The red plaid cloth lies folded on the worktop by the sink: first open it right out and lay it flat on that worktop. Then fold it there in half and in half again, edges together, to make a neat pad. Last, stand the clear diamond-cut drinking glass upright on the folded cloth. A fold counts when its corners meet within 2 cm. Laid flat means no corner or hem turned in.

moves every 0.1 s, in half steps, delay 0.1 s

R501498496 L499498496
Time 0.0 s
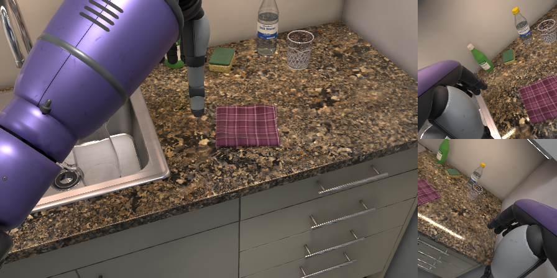C542 R619609414500600500479500598168t526482716i537682718m507683719r478684713l451681680e677615305 L481626438500600500521500402168t526518716i537318718m507317719r478316713l451319680e425591304

hold
Li501500500m501500500r500518502l500504502
Li503500500m502500500r501572489l503539511
Li504500500m503500500r503601448l510593492
Lm503500500r504582408l513603442
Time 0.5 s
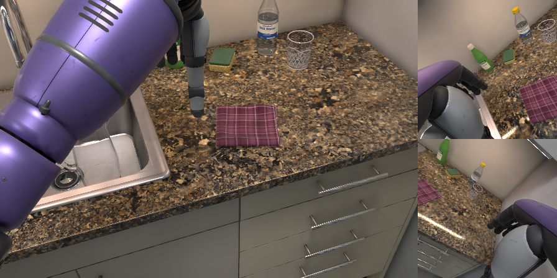C542 R619609414500600500479500598168t526482716i537682718m507683719r478684713l451681680e677615304 L481626437500600500521500402168t526518716i538318718m508317719r478349713l452333686e425591304

Lr504535428l508561421
Ll502513442
Ll500498480
L501498498r500500496l501500496
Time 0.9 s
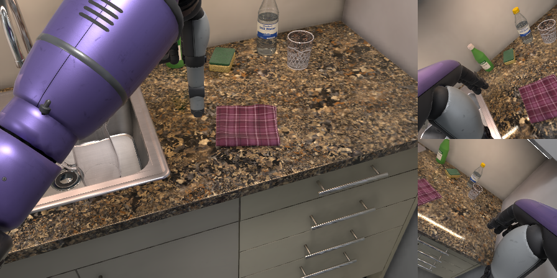C542 R619609414500600500479500598168t526482716i537682718m507683719r478684713l451681680e677615305 L481626437500600500521500402168t526519716i541318718m511317719r482431623l462434613e425591304

Lr500500496l501500497
Ri501500500m501500500r500482502l500496502 Lr500500496
Ri503500500m502500500r501428488l503461511 Lr500500497
Ri504500500m503500500r503399448l510407492 Lr500499497l500499498
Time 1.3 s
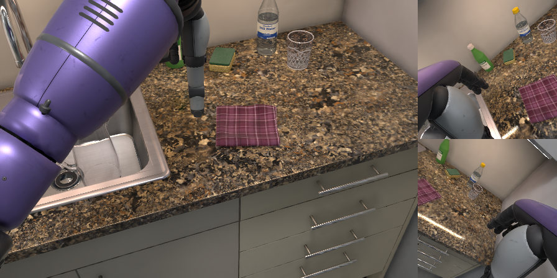C542 R619609414500600500479500598168t526482716i537682718m507683719r478679714l451679681e677615305 L481626437500600500521500402168t526519716i541318718m511317719r483431619l463433607e425591304

Rm503500500r504419408l513397442
Rr504465429l508439421
Rl502487442
Rl500501480
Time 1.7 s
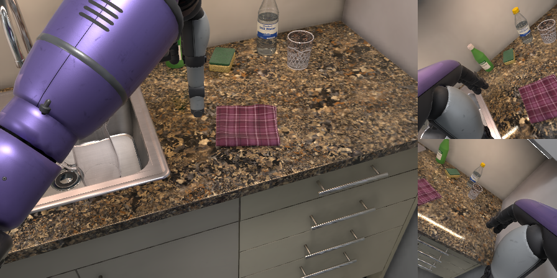C542 R619609414500600500479500598168t526481716i541682718m511683719r482570628l463565629e677615305 L481626437500600500521500402168t526519716i541318718m511317719r483430616l463432605e425591304

Rt500501500i500498501m500499500r500501492l501502492 Lt500499500i500502501m500501500
R480506508502502501500t500509502i500488501m500491500 L496502494502504501500t500491502i500512501m500509500
R447518523502504501500t500514502i500486501m500488500 L490506488503510499500t500486502i500514501m500512500
R419526534504506499500t500513501i501489500m500488500 L483512483504516499500t500487501i501511500m500512500
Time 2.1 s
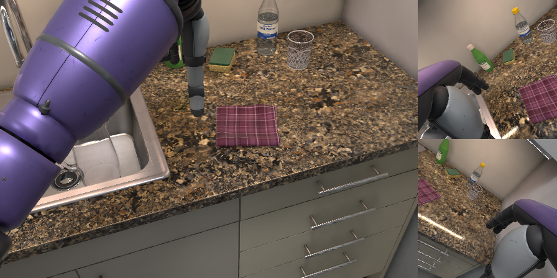C542 R618609415500600500480500598168t526483716i541677720m511680719r483570617l463568605e676615305 L481626437500600500520500402168t526517717i541323720m511320719r483430616l463432605e424591303

R411528540504506499500t500508500i501490499m500488500 L478514485504516499500i501510499m500512500
R414526539506506500500i500489500m500488500 L480514484503516497500i500511500m500512500
R419526536508506501500i500489500m500488500 L485510484503516497500i500511500m500512500
R417526536509506503500t500504498i500488500m500488500 L485510484504516499500t500496498i500512500m500512500
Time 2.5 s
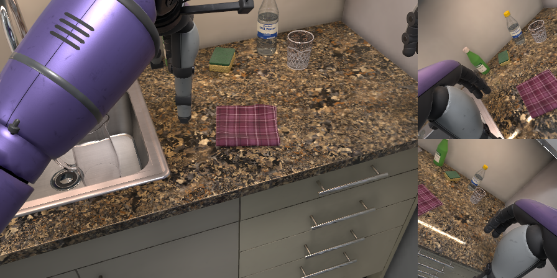C542 R601616424501600501485499599136t526499719i542660719m511663719r483570616l463568605e664616311 L477629435500600503508503400136t526502719i542340719m511338719r483430616l463432605e417593297

R414528537509506503500t500510500i500489500m500488500 L483512483504516499500t500490500i500511500m500512500
R414526537509506503500t500512500i500488500m500488500e458488534 L480514484503516499500t500488500i500512500m500512500
R414528537508506503500t500512500i500488500m500488500e472482541 L481512487503516497500t500488500i500512500m500512500
R418526538510506502500t500511500i500488500m500488500e468480541 L484510486503514499500t500489500i500512500m500512500
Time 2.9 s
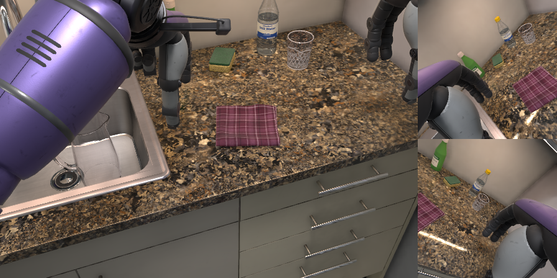C542 R583622432501600504490496599112t526507718i541644720m511647719r483570616l463568605e652616315 L474632432501600506495506400113t526493718i541356720m511353719r483430616l463432605e410594291

R417528536509504503500t500511500i500488500m500488500e475476546 L485512484503514499500t500489500i500512500m500512500
R415526535509504505500t500511500i500488500m500488500e486468557 L481512482504516499500t500489500i500512500m500512500
R418526538509506505500t500511500i500488500m500488500e478468556 L480512484503516497500t500489500i500505500m500512500
R418526538509506505500t500511500i500488500m500488500e471464556 L482512485503516497500t500489500i500505500m500505500
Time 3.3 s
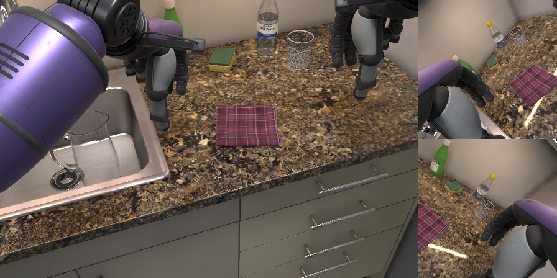C542 R566628441502600507495493600081t526522718i541628720m511631719r483570616l463568605e647610325 L470635429502600509483509402082t526479718i541372720m511370719r483430616l463432605e403593285

R414526537507504505500t500511500i500489500m500488500e478452566 L484512486503516497500t500489500m500504500
R416528538507504505500t500511500i500494500m500495500e468452563 L483514483503514499500t500489500i500503500
R421530537507504505500t500512500i500497500m500495500e444468543 L482514485503514499500t500499500i500502500
R421534535504504506500t500512500e425478524 L482514485503516499500t500494499i500504499m500504499r500499497l501499497
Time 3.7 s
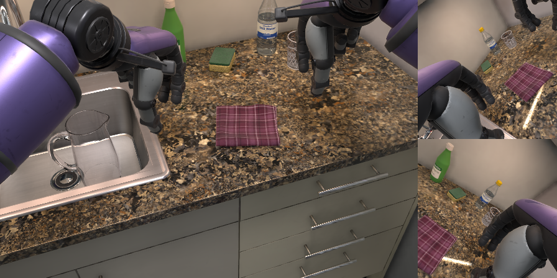C542 R548634451503600510500490600053t526536718i541614720m511616719r483570616l463568605e641602338 L467638427504599511471512405061t527465718i541377720m511377719r483430616l463432605e396592280

R423538536502504505500t500501500i500499500m500499500e418478519 L482514485500516500500t500499500i500501500m500501500r500499500l501500500
R426544535501502504500t500504499i500497499m500497499r500500498l500500498e416474520 L480516486498514499500t500493499i500502499m500502499r500499498l500500499
R428554533499502504500t500505500i500500499m500499500r500500499l500500499e416468520 L481518487498514499500t500497500i500498500m500498500r500500501l500500501
R433558533498500506500i500501500 L483518488498514499500l500500501
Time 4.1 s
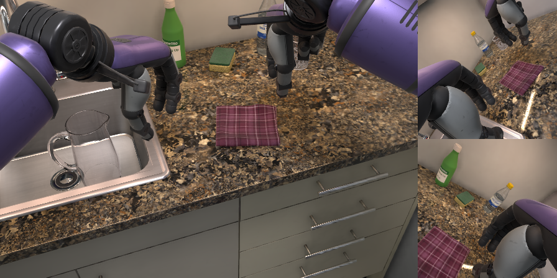C542 R532643459502600507503493600043t526544718i541612719m511614719r483570616l463568604e625597342 L463641424505599512460513409055t527461717i541379719m511380719r483429615l463432604e391590276

R433558531498500506500t499500500r500500501l500500501 L484518486496512501500
R439558527496500505500t500504499i500498500m500498499r500501499l501500499e430436540 L484520486495512502500
R442556524496500505500t500502500i500499500m501500500r500501500l501500501e438418552 L485518488497512501500
R461542524501500504500m500501500e446426544 L486516491497510501500
